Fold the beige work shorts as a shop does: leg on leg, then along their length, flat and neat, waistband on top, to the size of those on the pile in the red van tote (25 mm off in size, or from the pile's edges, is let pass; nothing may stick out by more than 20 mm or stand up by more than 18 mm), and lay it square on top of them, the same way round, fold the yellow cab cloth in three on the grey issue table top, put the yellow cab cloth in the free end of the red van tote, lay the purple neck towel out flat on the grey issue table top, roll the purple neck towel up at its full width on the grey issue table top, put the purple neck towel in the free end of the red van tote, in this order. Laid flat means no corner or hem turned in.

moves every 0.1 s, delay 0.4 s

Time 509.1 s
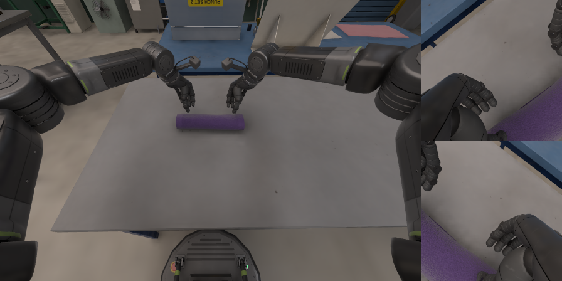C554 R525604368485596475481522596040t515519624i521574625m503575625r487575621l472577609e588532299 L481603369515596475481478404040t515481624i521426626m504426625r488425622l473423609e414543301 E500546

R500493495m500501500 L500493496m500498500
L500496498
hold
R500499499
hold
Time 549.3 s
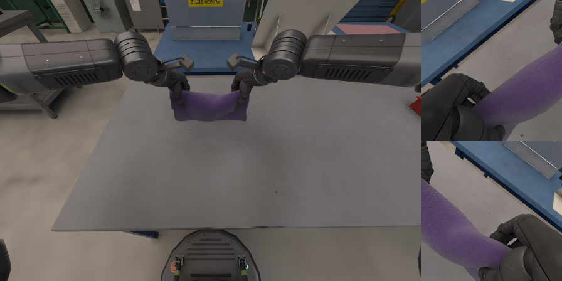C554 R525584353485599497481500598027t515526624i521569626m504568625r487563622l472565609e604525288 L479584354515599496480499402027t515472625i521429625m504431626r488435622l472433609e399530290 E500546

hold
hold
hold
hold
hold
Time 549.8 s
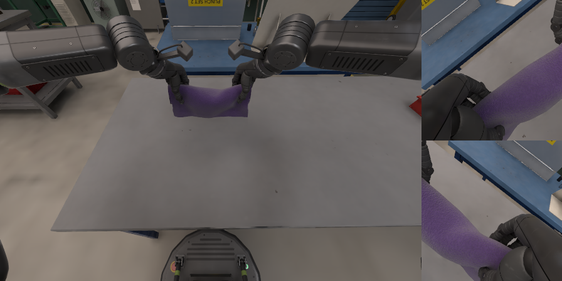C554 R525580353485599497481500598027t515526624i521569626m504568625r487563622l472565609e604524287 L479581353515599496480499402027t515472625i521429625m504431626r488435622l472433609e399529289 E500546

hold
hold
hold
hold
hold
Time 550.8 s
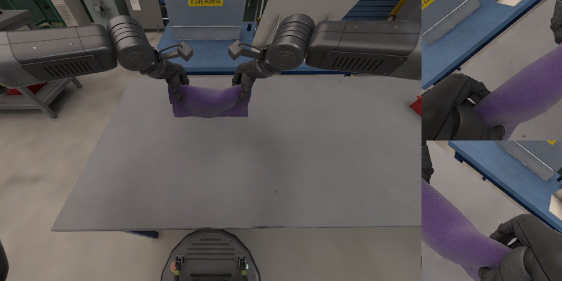C554 R525580353485599497481500598027t515526624i521569626m504568625r487563622l472565609e604524287 L479581353515599496480499402027t515472625i521429625m504431626r488435622l472433609e399529289 E500546

hold
B500499500
B500496500
B499491500
B498486500
B498482500
L502498498 B498478500
B497473500
R501499499 B497469500
B497466500
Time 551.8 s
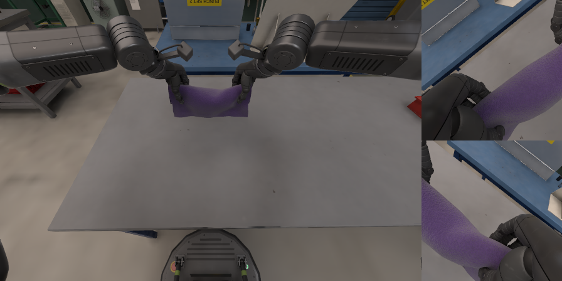C554 R525580353485599497481500598027t515526624i521569626m504568625r487563622l472565609e605524287 L479581353515599496480499402027t515472625i521429625m504431626r488435622l472433609e401529289 E500546

B496462500
B495458500
B495454500
B495452500
B495448500
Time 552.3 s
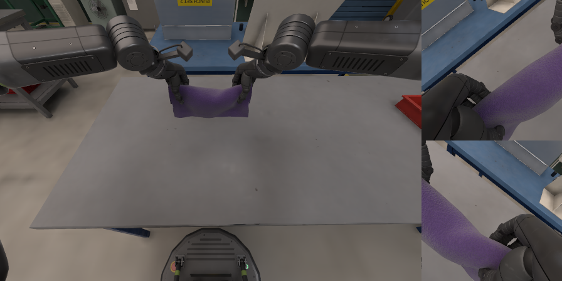C554 R525580353485599497481500598027t515526624i521569626m504568625r487563622l472565609e606524287 L479581353515599496480499402027t515472625i521429625m504431626r488435622l472433609e401529289 E500546

B495445500
B494442500
B494440501
B493437501
B493434500
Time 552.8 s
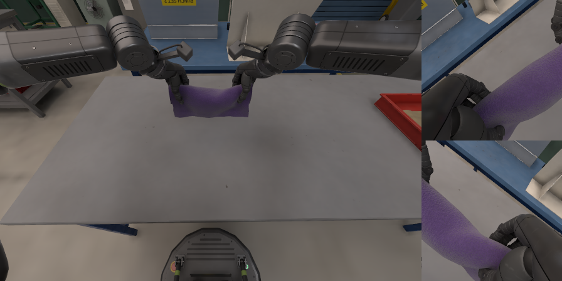C554 R525580353485599497481500598027t515526624i521569626m504568625r487563622l472565609e607524287 L479581353515599496480499402027t515472625i521429625m504431626r488435622l472433609e403529289 E500546

B493432500
B493431500
B493429500
B492427500
B492427500
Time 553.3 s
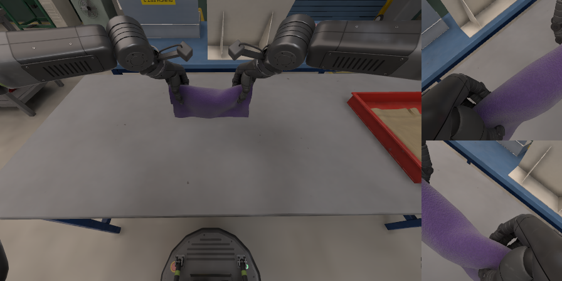C554 R525580353485599497481500598027t515526624i521569626m504568625r487563622l472565609e608524287 L479581353515599496480499402027t515472625i521429625m504431626r488435622l472433609e403529289 E500546

B492427500
B493425500
B493425500
B492424500
B492425500
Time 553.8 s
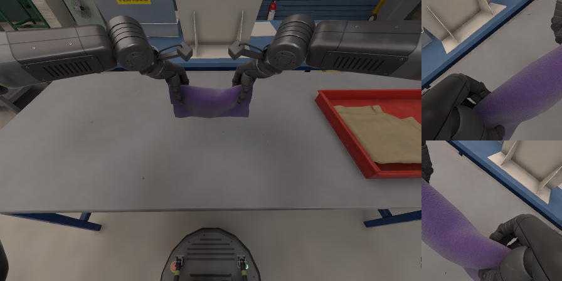C554 R525580353485599497481500598027t515526624i521569626m504568625r487563622l472565609e608524287 L479581353515599496480499402027t515472625i521429625m504431626r488435622l472433609e403529289 E500546

B492424501
B492426501
B492427500
B493429500
B493429500
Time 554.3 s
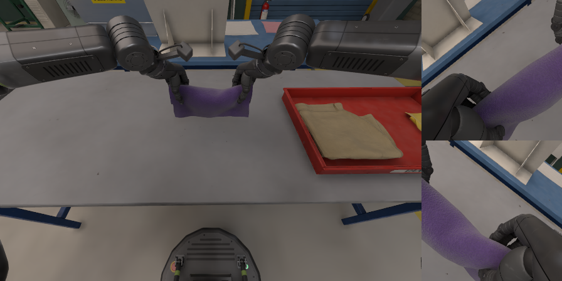C554 R525580353485599497481500598027t515526624i521569626m504568625r487563622l472565609e608524287 L479581353515599496480499402027t515472625i521429625m504431626r488435622l472433609e403529289 E500546

B493431500
B493432500
B493435500
B494437500
B494440500
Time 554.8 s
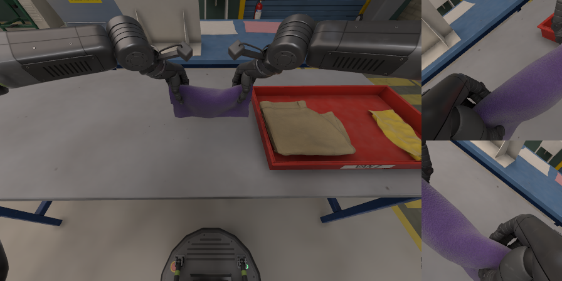C554 R525580353485599497481500598027t515526624i521569626m504568625r487563622l472565609e607524287 L479581353515599496480499402027t515472625i521429625m504431626r488435622l472433609e403529289 E500546

B494443500
B494446500
B495449500
B495452500
B495455500
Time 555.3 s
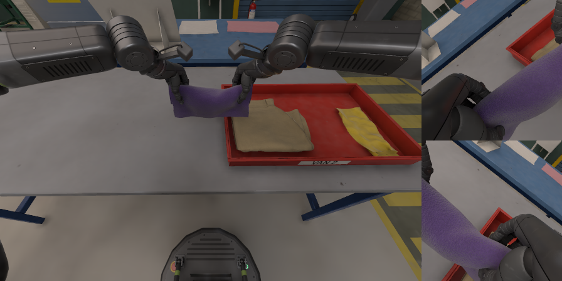C554 R525580353485599497481500598027t515526624i521569626m504568625r487563622l472565609e606524287 L479581353515599496480499402027t515472625i521429625m504431626r488435622l472433609e402529289 E500546

B496459501
B497463501
B497467500
B497471500
B497475500
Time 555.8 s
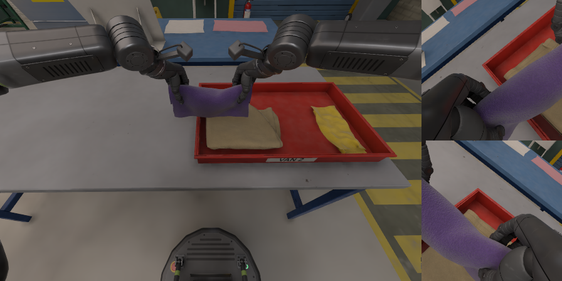C554 R525580353485599497481500598027t515526624i521569626m504568625r487563622l472565609e605524287 L479581353515599496480499402027t515472625i521429625m504431626r488435622l472433609e401529289 E500546

B497479500
B498483500
B499488500
B500492500
hold
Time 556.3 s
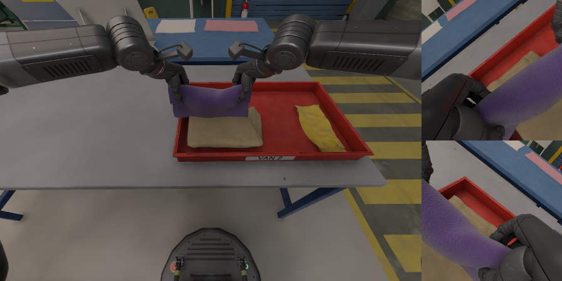C554 R525580353485599497481500598027t515526624i521569626m504568625r487563622l472565609e604524287 L479581353515599496480499402027t515472625i521429625m504431626r488435622l472433609e400529289 E500546

hold
hold
hold
hold
hold
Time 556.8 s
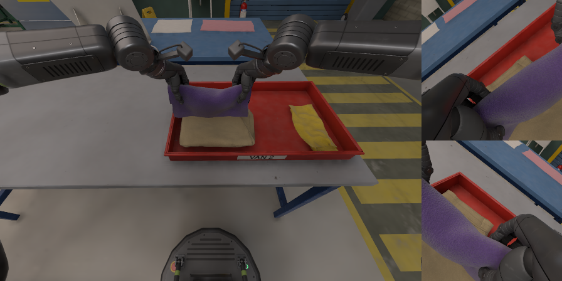C554 R525580353485599497481500598027t515526624i521569626m504568625r487563622l472565609e603524287 L479581353515599496480499402027t515472625i521429625m504431626r488435622l472433609e399529289 E500546

B501500498
B503498489
B506495475
B509492460
B512490447
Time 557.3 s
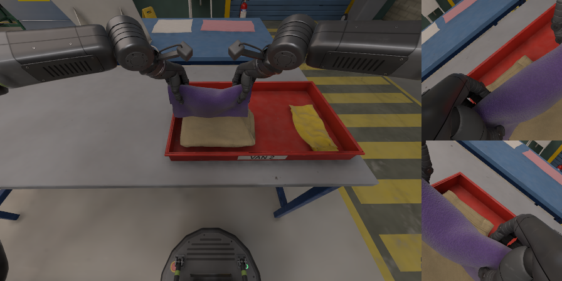C554 R525580353485599497481500598027t515526624i521569626m504568625r487563622l472565609e604524287 L479581353515599496480499402027t515472625i521429625m504431626r488435622l472433609e399529290 E500546

B515488437
B517486430
B517485425
B517485425
B517485426
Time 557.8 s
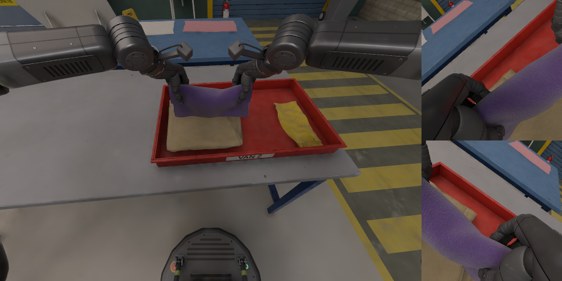C554 R525580353485599497481500598027t515526624i521569626m504568625r487563622l472565609e606524286 L479581354515599496480499402027t515472625i521429625m504431626r488435622l472433609e402530293 E500546

B516486432
B514488440
B511491451
B508494465
B505496480
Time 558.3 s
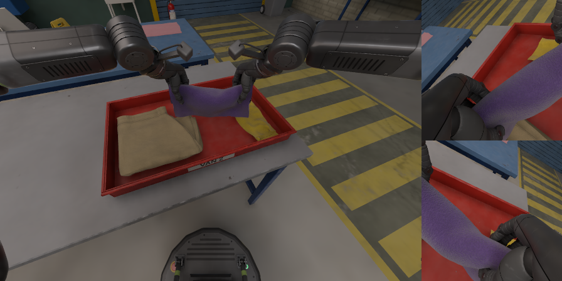C554 R525580353485599497482500598027t515526624i521569626m504568625r487563622l472565609e606524285 L479581353515599496480499402027t515472625i521429625m504431626r488435622l472433609e401529292 E500546

hold
hold
hold
hold
hold
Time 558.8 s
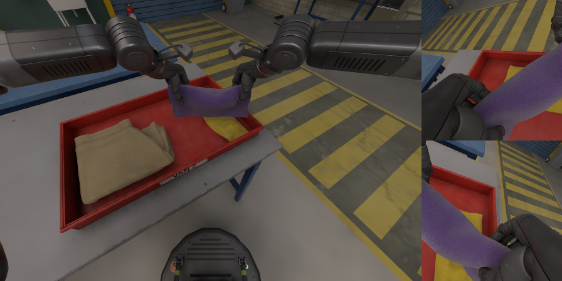C554 R525580353484599497481500598027t515526624i521569626m504568625r487563622l472565609e604524287 L479581353515599496480499402027t515472625i521429625m504431626r488435622l472433609e399529289 E500546

hold
hold
hold
R499499497500502500500 L499499501500502500500
R498499496500505500500 L498499504500505500500
